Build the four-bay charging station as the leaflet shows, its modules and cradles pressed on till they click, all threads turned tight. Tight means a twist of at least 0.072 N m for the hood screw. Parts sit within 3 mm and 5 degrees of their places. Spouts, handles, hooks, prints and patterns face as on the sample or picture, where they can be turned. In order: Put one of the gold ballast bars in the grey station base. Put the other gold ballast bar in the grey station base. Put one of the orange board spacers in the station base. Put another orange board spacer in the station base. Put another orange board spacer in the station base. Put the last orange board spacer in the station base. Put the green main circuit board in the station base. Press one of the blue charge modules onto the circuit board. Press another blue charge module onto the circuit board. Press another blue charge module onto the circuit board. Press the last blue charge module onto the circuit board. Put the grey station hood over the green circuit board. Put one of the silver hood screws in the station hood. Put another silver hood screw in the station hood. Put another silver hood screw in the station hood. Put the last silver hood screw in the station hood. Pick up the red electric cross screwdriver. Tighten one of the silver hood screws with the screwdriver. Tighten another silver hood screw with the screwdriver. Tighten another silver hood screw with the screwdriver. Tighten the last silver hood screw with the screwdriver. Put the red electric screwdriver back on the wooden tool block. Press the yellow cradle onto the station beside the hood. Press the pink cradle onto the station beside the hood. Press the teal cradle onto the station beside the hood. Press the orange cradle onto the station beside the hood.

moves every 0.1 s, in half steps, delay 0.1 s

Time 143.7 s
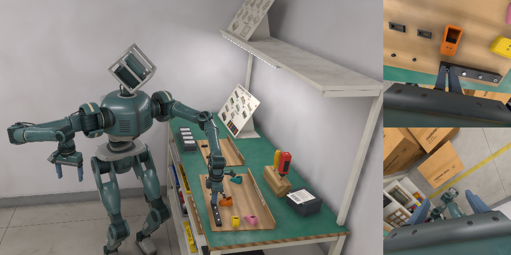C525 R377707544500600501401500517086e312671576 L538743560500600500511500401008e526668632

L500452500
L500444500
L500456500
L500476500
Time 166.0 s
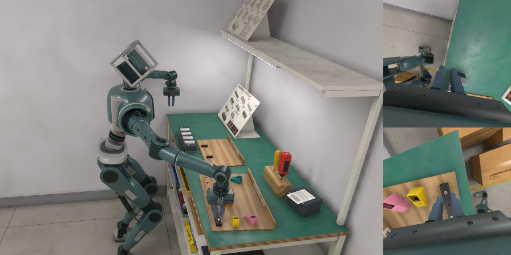C525 R540738530500600502401501489020e472673559 L473708778500600500598500518016e408663817

hold
R500502500
hold
hold
R500506500
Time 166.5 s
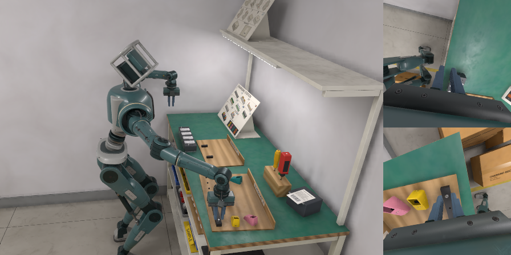C525 R541740529500600501401501489020e474673560 L473708778500600500598500518016e408663817

R500512500
R502514500
R502512500
hold
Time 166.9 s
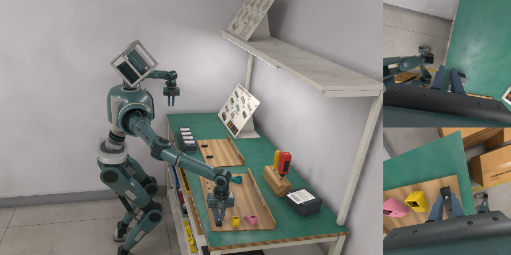C525 R541742529500600501401501489020e474674560 L473708778500600500598500518016e408663817

hold
R500500500500500500487
hold
hold
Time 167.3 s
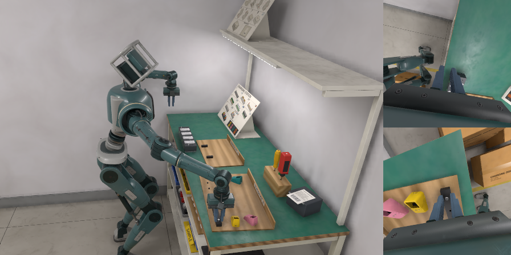C525 R541743529500600501401501489012e475674560 L473708778500600500598500518016e408663817

hold
hold
R500500500500500500497
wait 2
R500478500
R501460504
R496466515
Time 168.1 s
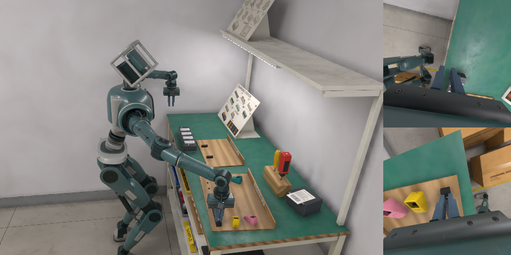C525 R541743529500600501401500489008e474674560 L473708778500600500598500518016e408663817

R493486533
R489490566
R484486599
R478486618500498500500
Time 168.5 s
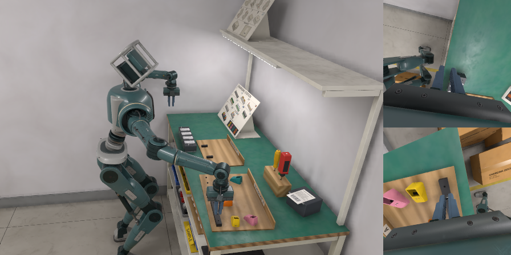C525 R540737536500600501401500489008e468672557 L473708778500600500598500518016e408663817

R477492624
R479496624
R479496626
R477496626502498500500
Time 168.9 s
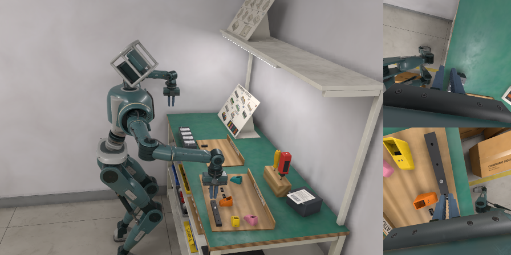C525 R536734558501600500401501488008e461672554 L473708778500600500598500518016e408663817

R477496626
R477496624
R477496626500498502500
R479494626e547492520 Le500500498
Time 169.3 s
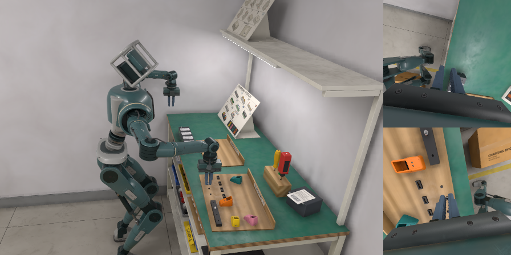C525 R530733587501600501401501487008e463672555 L473708778500600500598500518016e408663817

R479494626
R479494624502498500500
R477496624
R479496624502498500500
